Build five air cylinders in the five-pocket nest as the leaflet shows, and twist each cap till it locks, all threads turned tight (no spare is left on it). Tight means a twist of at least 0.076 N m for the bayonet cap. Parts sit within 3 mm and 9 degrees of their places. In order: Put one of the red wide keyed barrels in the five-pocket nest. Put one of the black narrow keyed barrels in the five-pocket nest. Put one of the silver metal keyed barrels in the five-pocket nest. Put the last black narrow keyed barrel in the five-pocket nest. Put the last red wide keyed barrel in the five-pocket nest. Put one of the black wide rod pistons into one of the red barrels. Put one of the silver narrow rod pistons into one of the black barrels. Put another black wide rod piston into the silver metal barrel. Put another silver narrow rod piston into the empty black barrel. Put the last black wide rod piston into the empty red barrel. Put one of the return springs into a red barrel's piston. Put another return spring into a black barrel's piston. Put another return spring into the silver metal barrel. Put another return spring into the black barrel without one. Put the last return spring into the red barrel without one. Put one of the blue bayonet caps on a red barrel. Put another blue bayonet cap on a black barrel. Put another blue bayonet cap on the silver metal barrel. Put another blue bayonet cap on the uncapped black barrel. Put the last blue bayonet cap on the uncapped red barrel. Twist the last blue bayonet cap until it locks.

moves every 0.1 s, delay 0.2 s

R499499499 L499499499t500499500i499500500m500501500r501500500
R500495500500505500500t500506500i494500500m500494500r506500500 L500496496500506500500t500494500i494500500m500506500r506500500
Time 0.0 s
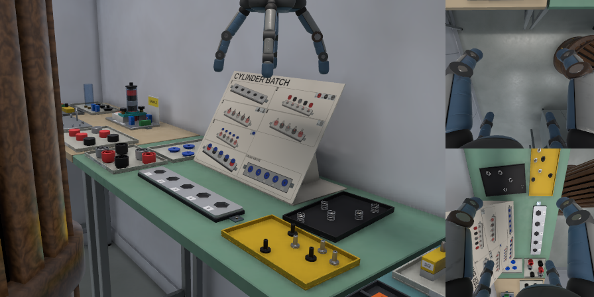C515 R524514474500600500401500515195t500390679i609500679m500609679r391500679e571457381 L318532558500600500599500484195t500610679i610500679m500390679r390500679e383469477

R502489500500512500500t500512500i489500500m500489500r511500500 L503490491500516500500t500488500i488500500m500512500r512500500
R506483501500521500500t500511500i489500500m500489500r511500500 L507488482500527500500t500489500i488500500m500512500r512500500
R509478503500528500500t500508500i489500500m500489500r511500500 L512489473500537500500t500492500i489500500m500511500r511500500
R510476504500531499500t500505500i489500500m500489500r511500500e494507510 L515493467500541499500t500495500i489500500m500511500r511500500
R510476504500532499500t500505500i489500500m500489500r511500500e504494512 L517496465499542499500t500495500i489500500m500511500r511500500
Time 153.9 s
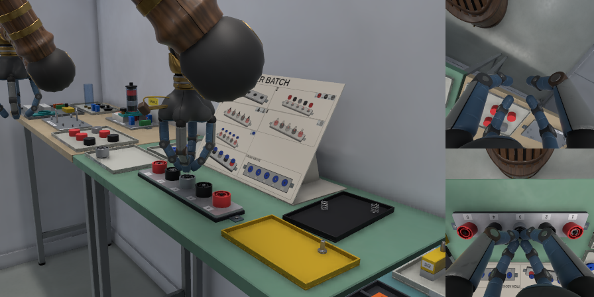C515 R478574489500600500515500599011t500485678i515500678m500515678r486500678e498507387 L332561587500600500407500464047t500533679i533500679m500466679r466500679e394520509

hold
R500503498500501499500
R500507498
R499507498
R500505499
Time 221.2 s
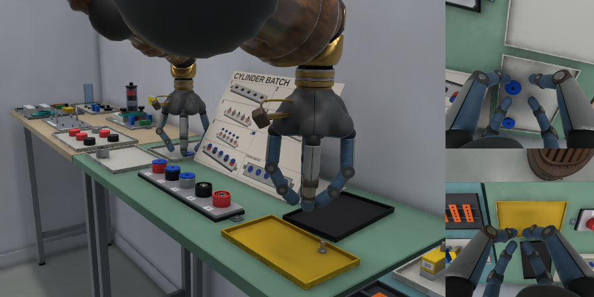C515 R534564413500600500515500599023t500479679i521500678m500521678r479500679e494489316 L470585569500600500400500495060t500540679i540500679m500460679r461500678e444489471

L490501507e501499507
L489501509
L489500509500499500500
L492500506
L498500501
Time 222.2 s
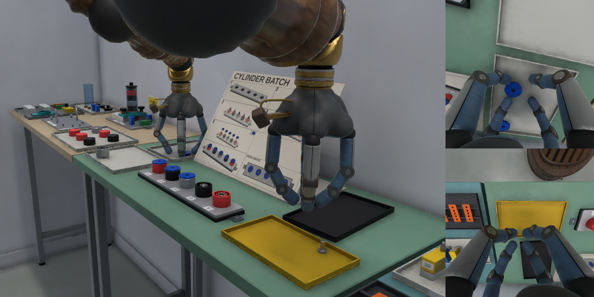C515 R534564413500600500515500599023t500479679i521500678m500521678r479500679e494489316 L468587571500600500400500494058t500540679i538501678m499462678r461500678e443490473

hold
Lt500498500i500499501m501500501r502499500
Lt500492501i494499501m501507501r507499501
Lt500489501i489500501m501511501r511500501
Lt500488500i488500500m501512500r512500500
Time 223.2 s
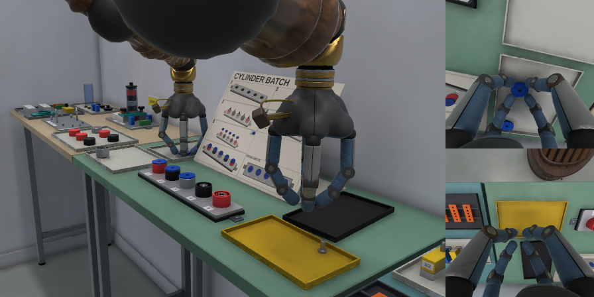C515 R535564412500600500515500599023t500479679i521500678m500521678r479500679e494489316 L469587570500600500400500494037t500528678i528500678m500472678r472500678e443490472

L497473499500497499500e508488494
L494465495500494498500e511483489
L486468484500491498500e508487478
L480478471499489498500e503492469
L488489459499488498500e500492461
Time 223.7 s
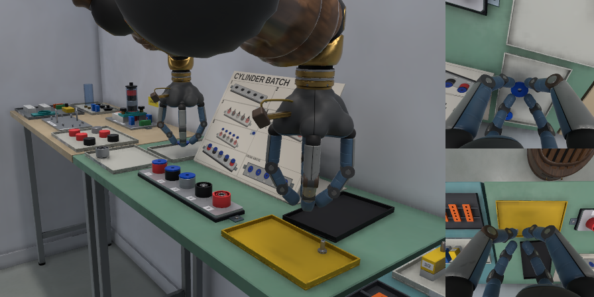C515 R535564413500600500515500599023t500479679i521500678m500521678r479500679e494489316 L468576569502600500401502490036t500528679i528500679m500472679r473500678e446485468

L500497452498487498500e498490457
L509500449498487498500e497488457
L513501450498488498500e496486458
L515501450498488498500e496484460
L514500450498488497500e495482461
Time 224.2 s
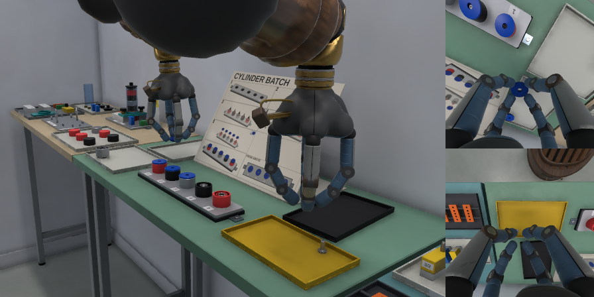C515 R534564412500600500515500599023t500479679i521500678m500521678r479500679e494489316 L465570547507600500406507467036t500528679i528500679m500472679r473500678e446480445

L514499450498488497500e493481462
L514499450497488498500e492480464
L514500450497488498500e491480465
L514500451498488498500e490479466
L514499451498488497500e489478467
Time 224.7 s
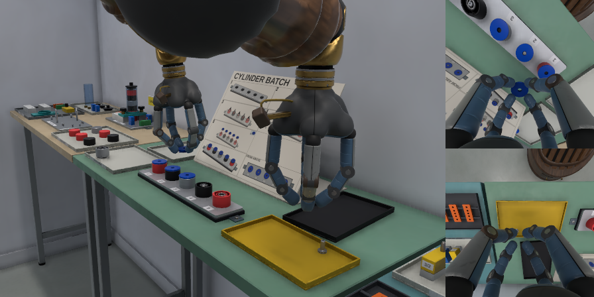C515 R534564413500600500515500599023t500479679i521500678m500521678r479500679e494489317 L474570518512599499417510445036t500528679i528500679m500472679r473500678e442470422

L514499450497488497500e488478469
L513501450497488498500m501505498e488478472
L513502452497488498500e486481474
L512505459497488497500e480498477
L509508468497489497500e481506483
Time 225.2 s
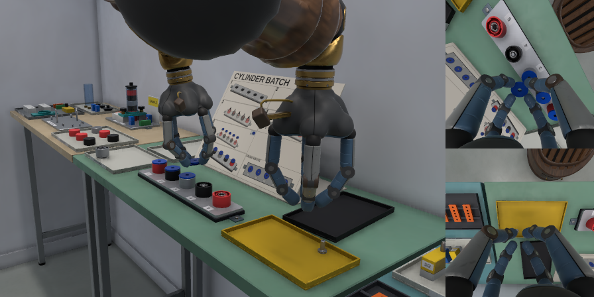C515 R534564413500600500515500599023t500479679i521500678m500521678r479500679e494489317 L483571490517598499433511426036t500528679i528500679m500472679r473500678e435458404

L504510480498491498500
L501510490498493498500
L500506497
hold
hold
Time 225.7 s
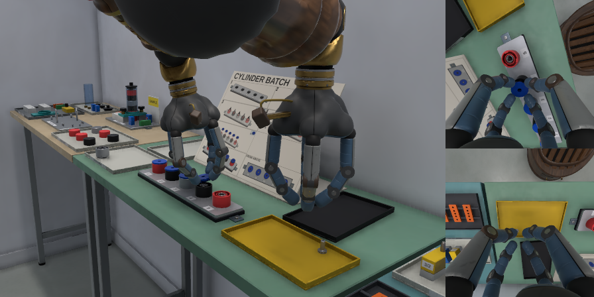C515 R534564413500600500515500599023t500479679i521500678m500521678r479500679e494489317 L488575475522598498449510414036t500528679i528500679m500472679r473500678e428458396

hold
hold
L498502500500499500500
L498504501500498500500
L498503501
L497501500t500498499i496499498r502500499
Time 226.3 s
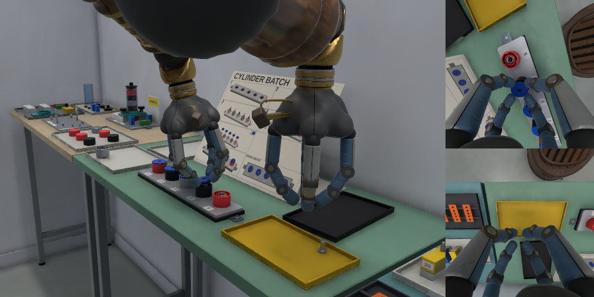C515 R534564413500600500515500599023t500479679i521500678m500521678r479500679e494489317 L488576475522598498450510414036t500528679i528500679m500472679r473500678e428458396

L497500500
L497500500500500501500
L499500500500500506500
L502501499501500511500
L503501499501500514500
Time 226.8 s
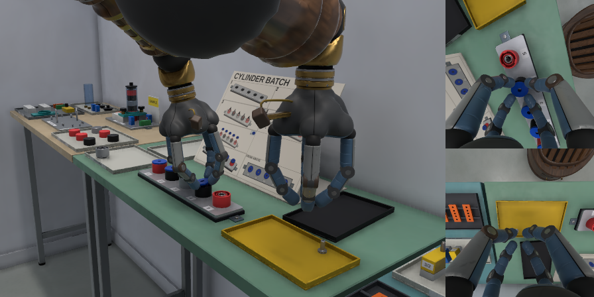C515 R534564413500600500515500599023t500479679i521500678m500521678r479500679e494489317 L487577475521598498451509413036t500528679i528500679m500472679r472500678e428458396

L503500499501500514500
L502500500501500509500
L499501500
L498500500
hold
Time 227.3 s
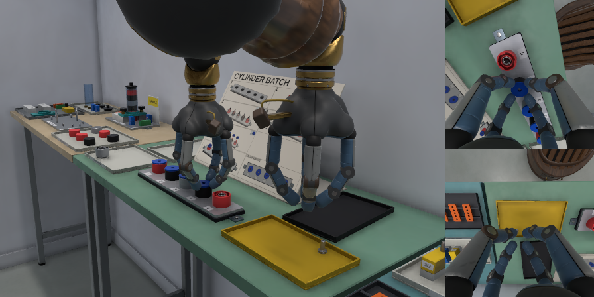C515 R535564413500600500515500599023t500479679i521500678m500521678r479500679e494489317 L488578475500600500450500413036t500528679i527500678m500472679r472500678e434456402

hold
hold
L499502500
L499503500500503499500
L499502500500517499500e499506501
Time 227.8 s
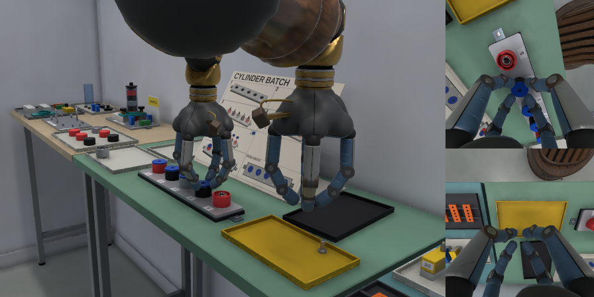C515 R534564413500600500515500599023t500479679i521500678m500521678r479500679e494489317 L488578475500600500450500413036t500528679i528500678m500472679r472500678e434456402

L499502500500533500500
L499502501500543500500
L499502501500546500500i497501499e490519500
L499502500500542500500
L499502500499534500500
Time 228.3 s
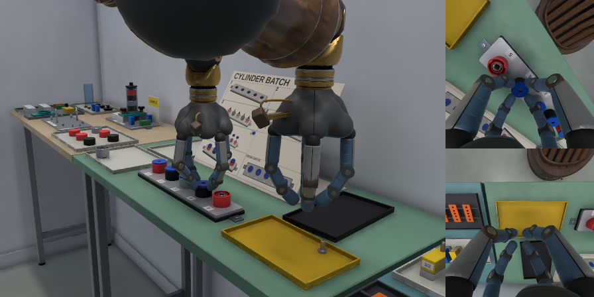C515 R534564413500600500515500599023t500479679i521500678m500521678r479500679e494489317 L489579475500600500418500443036t500528679i527500678m499473679r472500678e431461401

L498502500500520500500
hold
hold
L499501500499504500500t500496499i496501499m502507497r504499499
L499501500499509500500t500493497i492501497m502510495r508499497
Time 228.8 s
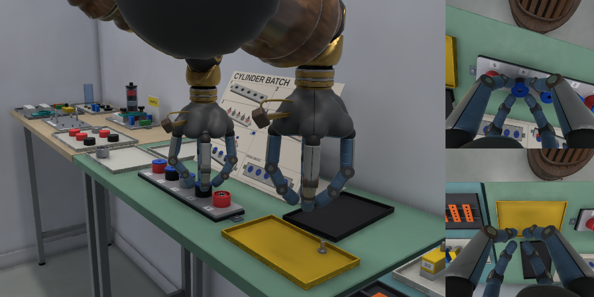C515 R534564413500600500515500599023t500479679i521500678m500521678r479500679e494489317 L489579475500600500401500489036t500528679i527500678m499473679r472501678e427467401

L498502500500512500500m502510495r509498497
L498502500500514499500e498505501
L498501500500510499500i492504496r509496496
Lm505510495r509495496
Li493506496r509494496
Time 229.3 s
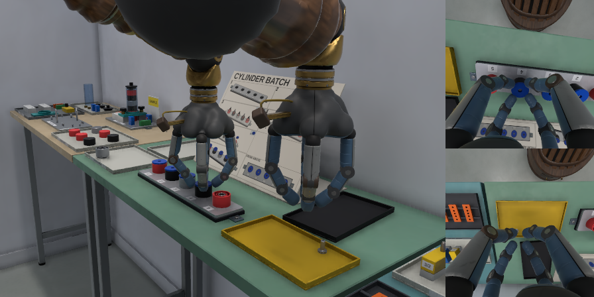C515 R534564413500600500515500599023t500479679i521500678m500521678r479500679e494489317 L489579475500600500400500505034t500527678i526498678m497474678r472503678e426469401

Li493507497m506509496r509493497
L499499500500500500500
hold
Li492507497m507509496r509493496
hold
L499499500500500500500
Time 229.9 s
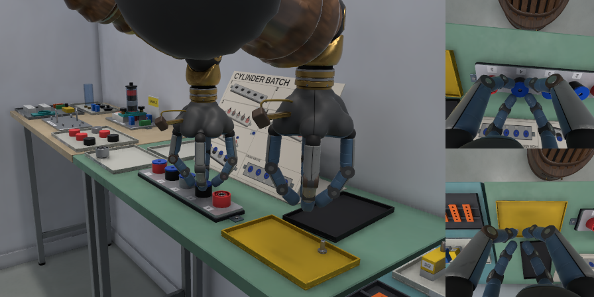C515 R534564413500600500515500599023t500479679i521500678m500521678r479500679e494489317 L489579475500600500400500507034t500527678i527499678m498474678r473502679e426469401

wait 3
Li493503497m503508497r509496496
L499501500t500497499i496501498m502504498r504497498
L499502500500502500500t500501500i500499500m500499500r500501500
L499502500i501500500r499500500
L499502500500502500500t500501500i502501500m501498500r499499500
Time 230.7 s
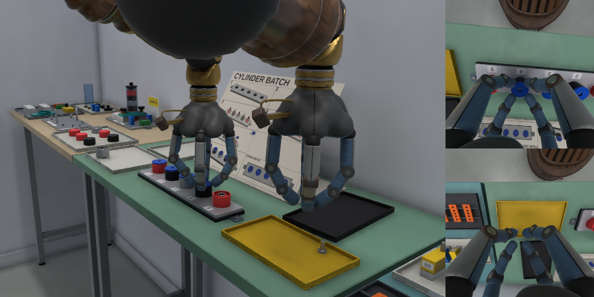C515 R534564413500600500515500599023t500479679i521500678m500521678r479500679e494489317 L489578475500600500400500507034t500528679i527501678m499474678r472502679e426469401

Lt500502500i503501500m501498500r498498500
L498501501t500503500i503500500m501497500r497498500
hold
Li502500500
L498495500t500501500i502499500m500498500r499499500
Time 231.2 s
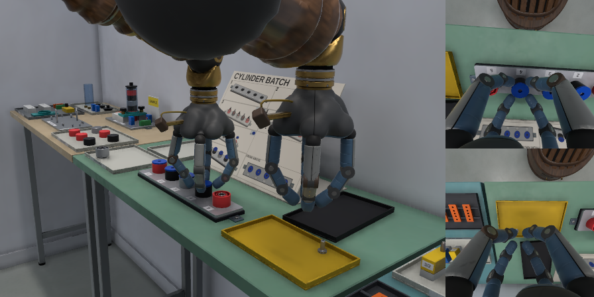C515 R535564413500600500515500599023t500479679i521500678m500521678r479500679e494489317 L489579475500600500400500509041t500531679i530502678m500470678r469501679e426470401

L499488500m500498501
L496486510
L490489526
L485493540e514503517
L482497547e517506523
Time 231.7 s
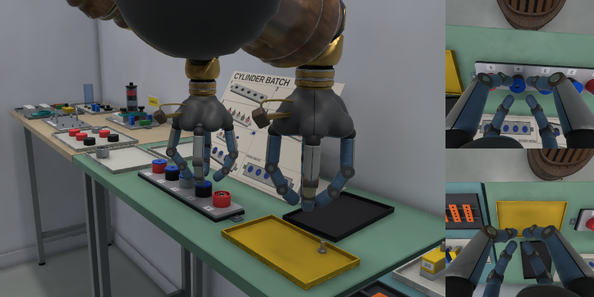C515 R534564412500600500515500599023t500479679i521500678m500521678r479500679e494489317 L488575478500600500400500509045t500532679i532501678m500468679r468500679e426468401

L481499551499501500500e517510527
L481499551e516512530
L481499551500501500500e515511531
L481499550e514511532
L481499550e513512534
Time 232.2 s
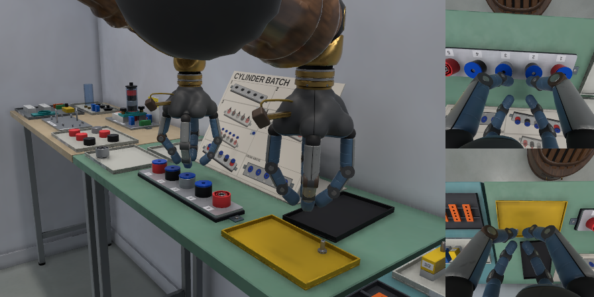C515 R535564413500600500515500599023t500479679i521500678m500521678r479500679e494489317 L478574505500600499401500510045t500532679i532501678m500468679r468500679e435473413

L481499551e513511536
L480500551501501500500e512511539
L481500551e511510540
L481500551500501499500e510510542
L481499551e509508543
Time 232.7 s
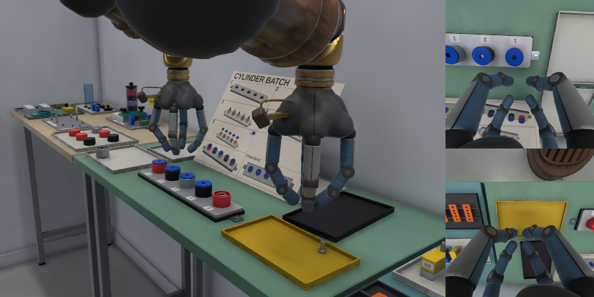C515 R535564413500600500515500599023t500479679i521500678m500521678r479500679e494489317 L468574533499600500401499512045t500532679i532501678m500468679r468500679e442479433

L483499551e507507545
L485499551501501500500e506506546
L495500550e506502548
L509499550e506497550
L523499544e505493548
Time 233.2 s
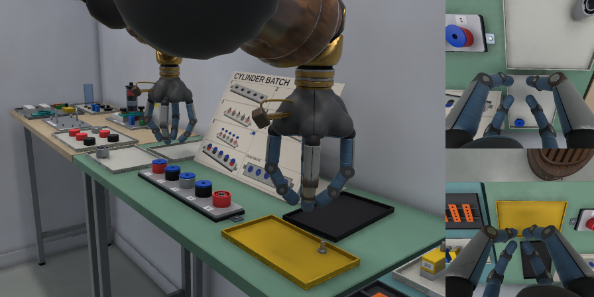C515 R534564413500600500515500599023t500479679i521500678m500521678r479500679e494489316 L460574562499600499401500513045t500532679i532501678m500468679r468500679e447483458

L535499536501501499500e505490543
L543500530e504489541
L546502526e501490541
L541508521501501499500e497492540
L532515516e494496537
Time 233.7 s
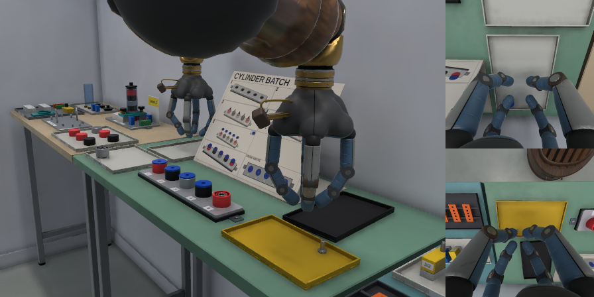C515 R535564413500600500515500599023t500479679i521500678m500521678r479500679e494489316 L477574583499600499401499514045t500532679i532501678m500468679r468500679e449479484

L520517510
L509514504
L503509500
hold
hold
